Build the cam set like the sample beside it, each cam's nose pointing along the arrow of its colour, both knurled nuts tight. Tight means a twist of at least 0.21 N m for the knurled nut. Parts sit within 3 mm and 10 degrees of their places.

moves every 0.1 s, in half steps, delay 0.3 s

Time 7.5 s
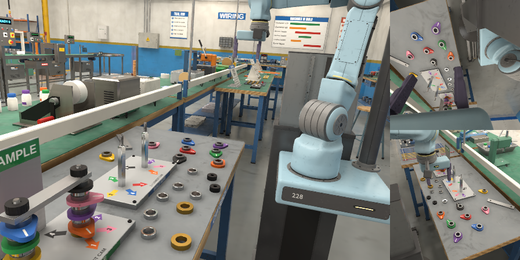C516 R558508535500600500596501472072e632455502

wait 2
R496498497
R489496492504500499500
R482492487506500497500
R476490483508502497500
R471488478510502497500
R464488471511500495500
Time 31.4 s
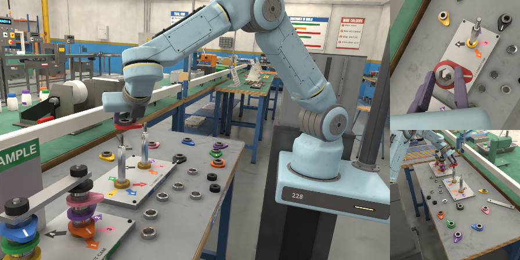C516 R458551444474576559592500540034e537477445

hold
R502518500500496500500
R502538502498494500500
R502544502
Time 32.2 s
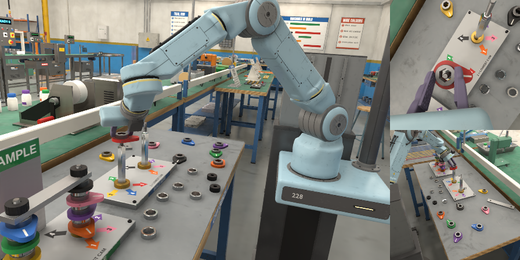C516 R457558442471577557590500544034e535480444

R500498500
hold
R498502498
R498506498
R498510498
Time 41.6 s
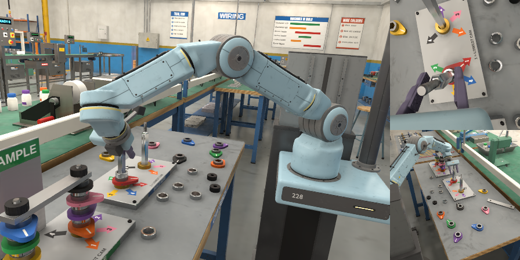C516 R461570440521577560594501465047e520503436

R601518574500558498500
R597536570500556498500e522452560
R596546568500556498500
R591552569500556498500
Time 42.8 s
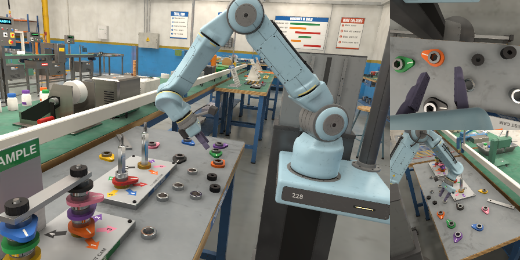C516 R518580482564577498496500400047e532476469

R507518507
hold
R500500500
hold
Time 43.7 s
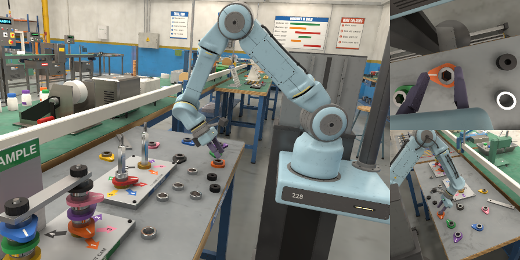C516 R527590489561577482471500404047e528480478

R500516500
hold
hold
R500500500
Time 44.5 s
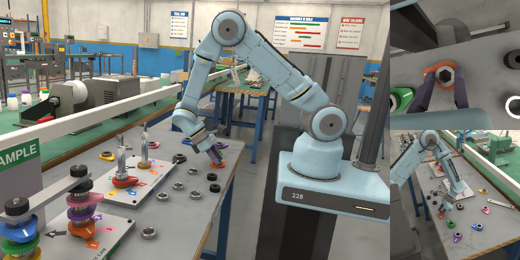C516 R527596490561577482471500404034e524485478

R494478499500508500500
R486454496500518500500
R469436492500536500500
R447430487500554500500
R429428484500564500500
R420430481500568500500
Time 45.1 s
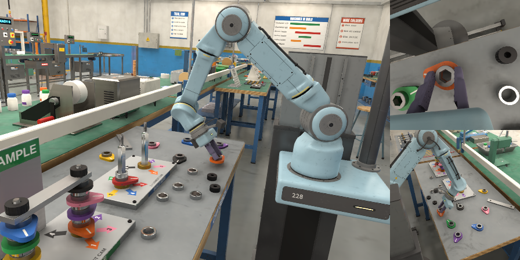C516 R525590489559577476462500408034e527482479

R416436480498570500500
R414438480498570500500
R412440480500570500500
R412444480500570500500
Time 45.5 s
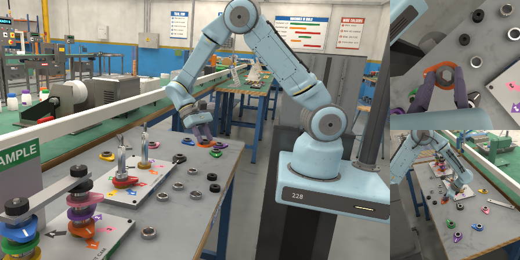C516 R509575485541577451423500436034e533475481

R412446482500570500500
R411448484500570500500
R412454482500570500500e515488468
R412462480500570500500
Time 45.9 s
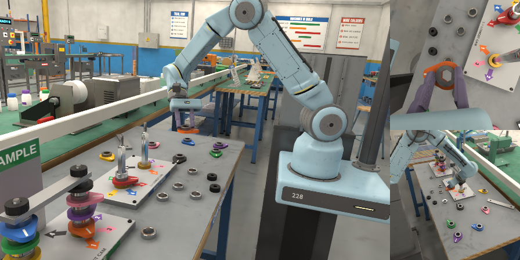C516 R490562481511577437401500484034e536472479

R418474481500564502500
R428486482500554502500
R445498488500540500500
R465504493500526500500
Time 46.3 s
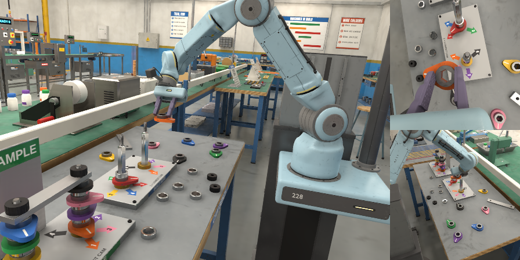C516 R471553477478577440406500535034e539470472

R484504496502514500500
hold
hold
hold
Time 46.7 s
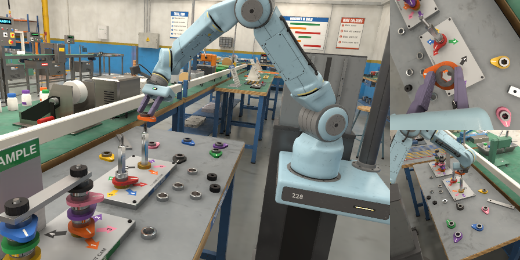C516 R461552475462576448419500558034e538471465

R500520500500496500500
R500540500500494500500
R500548500
R502540500
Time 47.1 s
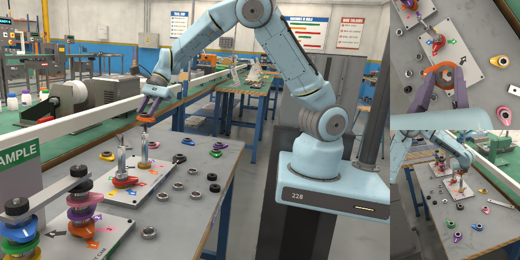C516 R461552475462577448419499559034e538471464

R500524500
hold
hold
hold
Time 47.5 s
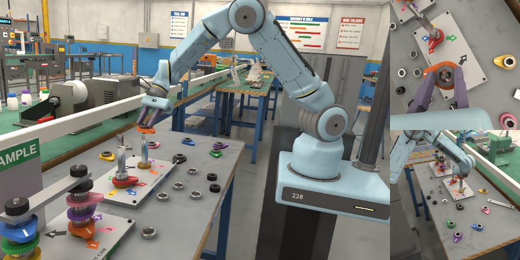C516 R461562475463577448418499557034e534475464

R502502500498500500500
R502504498
R502510500
R502514500
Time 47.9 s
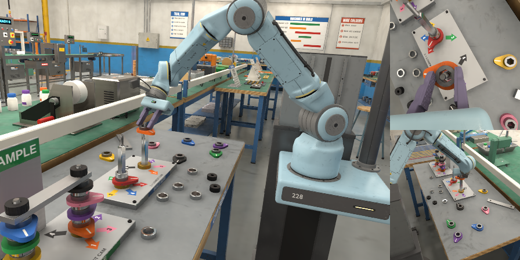C516 R460562475463577448418500557034e533475464

R502520500
R500526500
R500542500
R502560500500498500500
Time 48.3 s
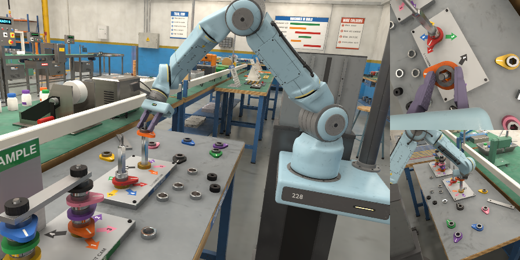C516 R461565474463576447418500557034e532476465

R502570500
R502568500
R502558500
R502548500
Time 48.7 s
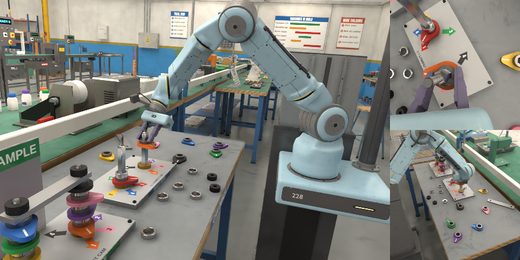C516 R461576474463576447417500556034e528481465

R502534500
R502520500500500500512
R500510502
R498502502
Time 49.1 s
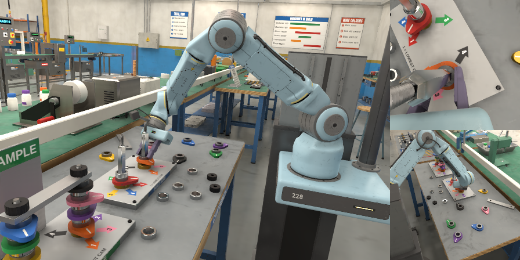C516 R461587474463576447417500556034e522488466

hold
hold
hold
R506484513
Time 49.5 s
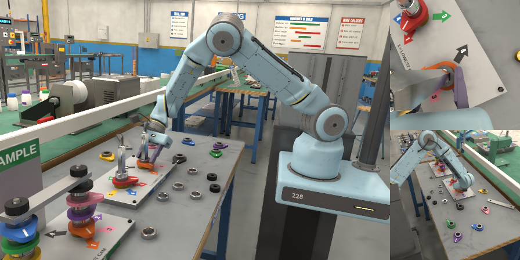C516 R460589474463576447418500557046e520490466

R515466526500498500500
R512446546
R498440558500496498500
R463456566500496498500
R425480560500496500500
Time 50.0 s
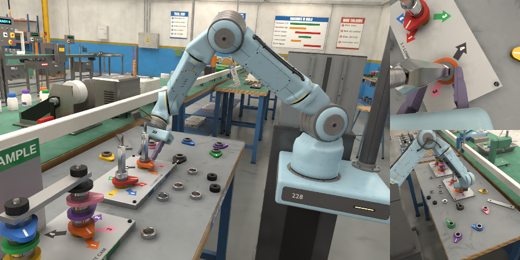C516 R462586477463576447417500556046e522488468

R405506546500496500500
R405522533500496500500
R406530525500496500500
R408532524500496500500
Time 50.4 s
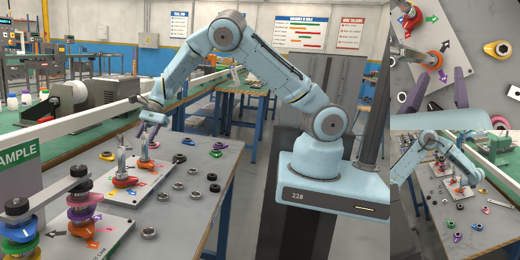C516 R454577491465577446416500554046e521489476

R418532521500496502500
R427536520500496502500
R450534511
R471532504
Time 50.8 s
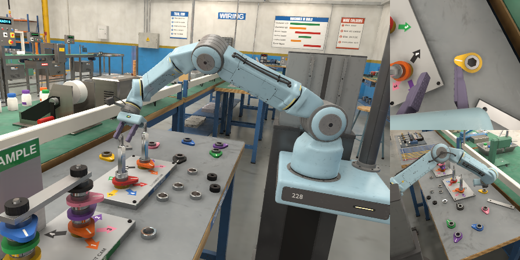C516 R434581497468577445414500551046e511508484

R488520500500500502500
hold
hold
hold
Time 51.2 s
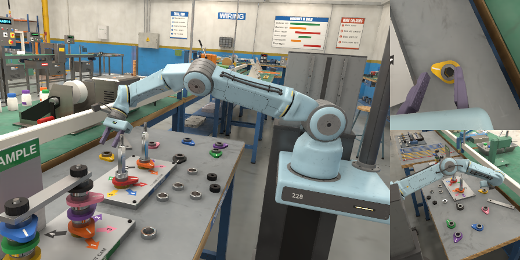C516 R422588501468577445413500550046e506524491

R499514496
R497528494
R499532496
R500524500500500500478
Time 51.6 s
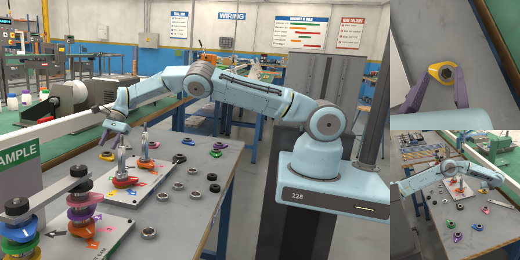C516 R422590501468577445413499550046e505525492

R500514500
hold
hold
hold
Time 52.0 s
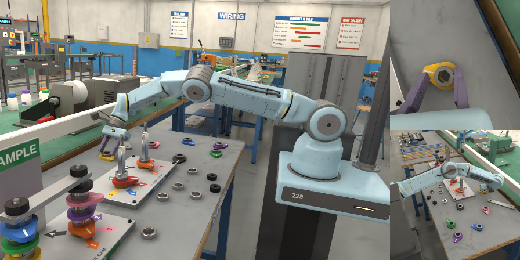C516 R421596500468577445413500549044e505529492

hold
hold
R503476496500504498500
R505452491500510498500
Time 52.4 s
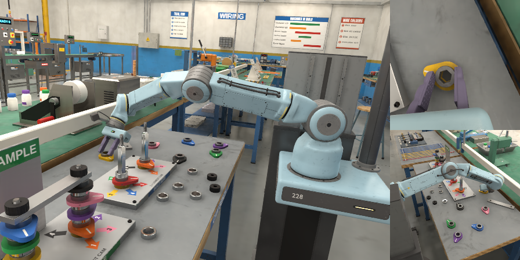C516 R421596500468577445413500549035e505529492

R514432474500520500500
R524426459500528500500
R532420442500534500500e537388406
R538424430500538500500
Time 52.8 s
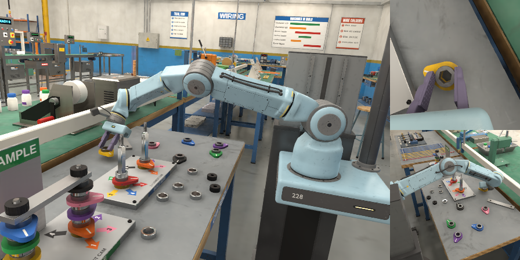C516 R422591499467577446415500553035e505524489

R543428421500540500500
R548428418500542498500
R548432416500542498500
R546436411500540500500
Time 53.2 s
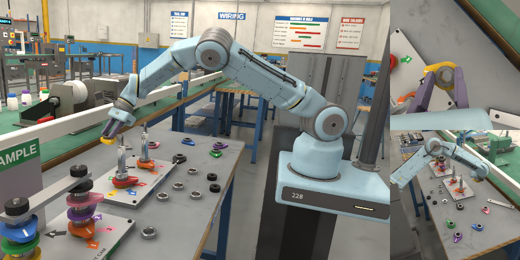C516 R430573485452577457433500575035e513501470

R546442411500540500500
R548450412500540500500
R546464415500536500500
R544474417500532500500
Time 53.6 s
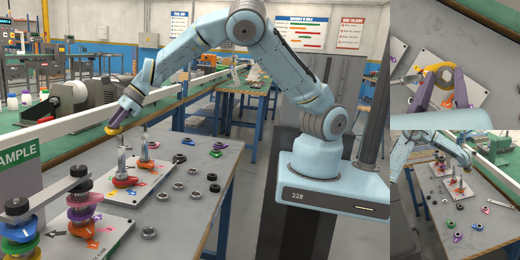C516 R440559466441577474460500592035e530483448

R533488434500526500500
R522500455500518500500
R513504476500510500500
R505502491
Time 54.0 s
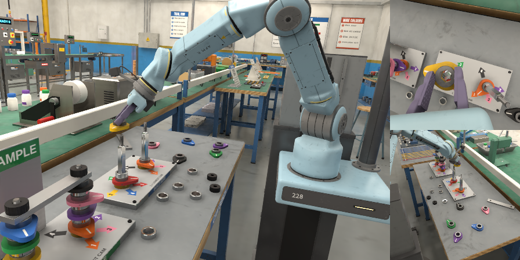C516 R450552448436577490485500599035e548476429

hold
hold
R500502498
R500518498498504500500
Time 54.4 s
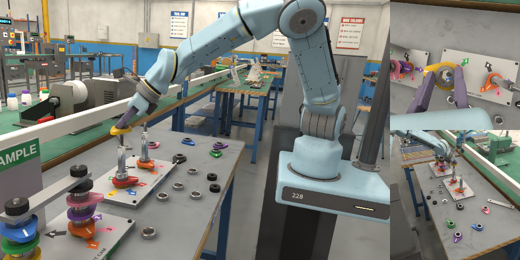C516 R453552444436577495492500600035e554477422

R502536498498506500500
R502544498500504500500
R500538502
R500524502
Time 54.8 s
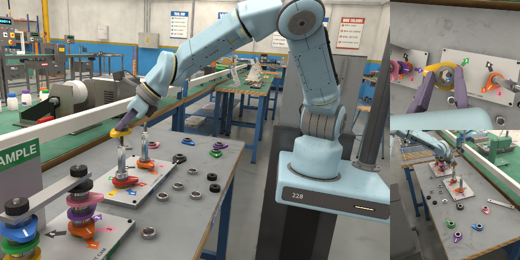C516 R453554444436577495493500600035e553477422

hold
hold
hold
R500502500
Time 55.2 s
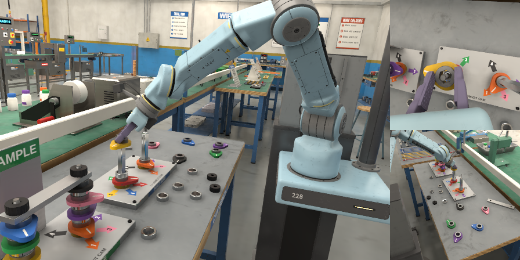C516 R453562443436577496494500600035e550481420

R500506498500500502500
R500512498
R500516500
R502518502
R502524498
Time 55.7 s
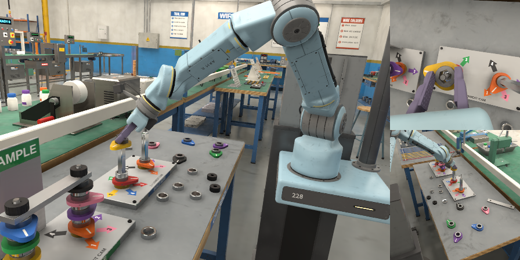C516 R453563443436576496494500600035e550481420

R500542498
R500560500
R500560500
R500548500
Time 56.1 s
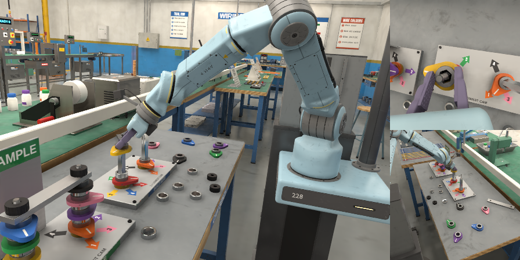C516 R453567443435576496494500600035e548484418

R500534500
R500522500500500500511
R500508502
R501502504
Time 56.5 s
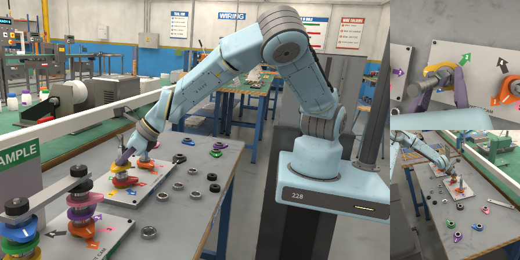C516 R453579443436576496494500600035e544493414

R501500504
hold
hold
hold
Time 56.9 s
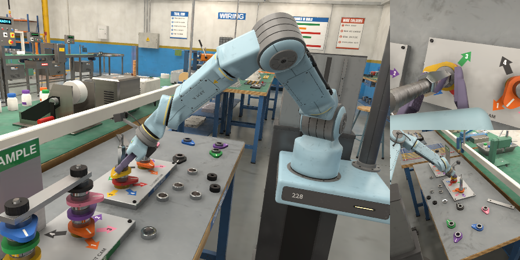C516 R453582444436576496494500600046e542495412

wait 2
R514482500500488500500
R531462496500474500500
R554446477500460500500
R565448450500450500500
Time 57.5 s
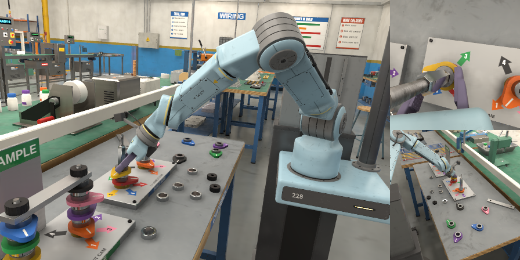C516 R453582444436576496494500600046e542495413

R562472418500442500500
R549506394500440498497
R532532383500440498497
R522542380500440500497
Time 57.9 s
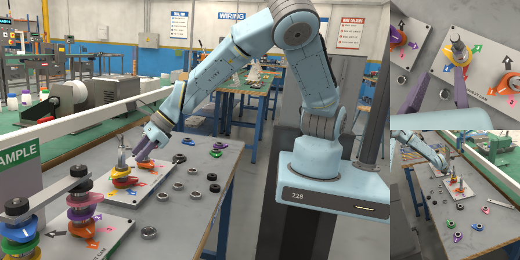C516 R465571436440576475462500592046e550483418

R517548387500442500500
R519550392500444498500
R517548405498450498500
R513546421498456500500
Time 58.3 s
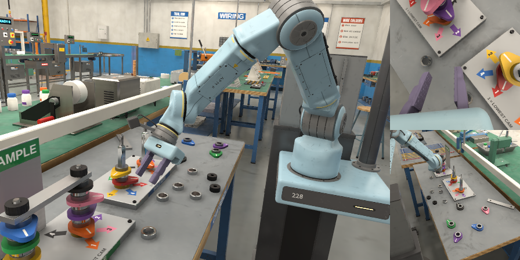C516 R472578411457577452425500566043e551483417

R509540449500468500500
R506534473500478500500
R501518490
hold
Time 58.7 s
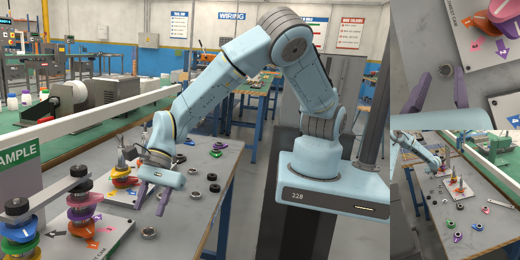C516 R475588392477577440407500536043e545492413

hold
R500500500
R500502500
R502514500e497514492
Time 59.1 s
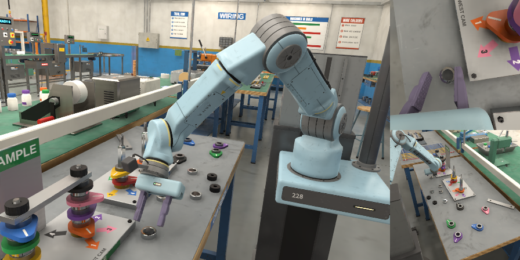C516 R475591390481577439404500530043e542496412

R502528500
R502532500
R500524502500500500479
R500516500
hold
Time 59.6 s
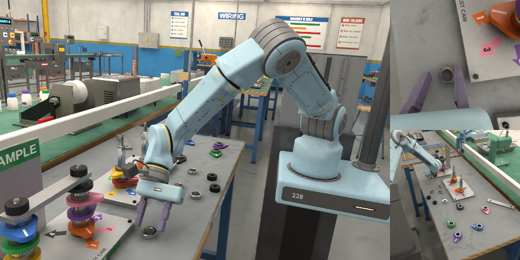C516 R475595390481577439405500530043e541498411

R500502500
hold
hold
R497478504500498500500
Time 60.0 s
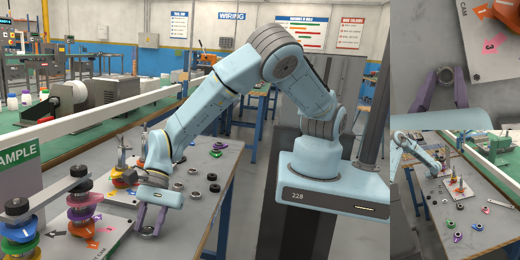C516 R475598390481577439404500530033e540501410

R495452509500494500500
R484426528500490500500
R473414547500486500500
R465410564500484500500
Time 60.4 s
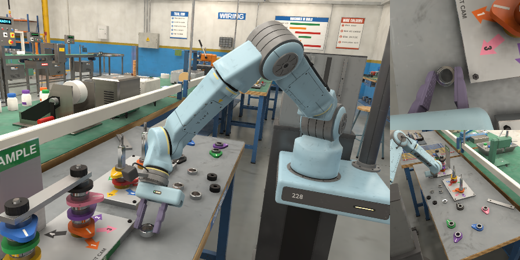C516 R475595391482577438404500528033e540499411

R459412577500484500500
R457422581500482498500
R454426585500482498500
R452430588500482500500
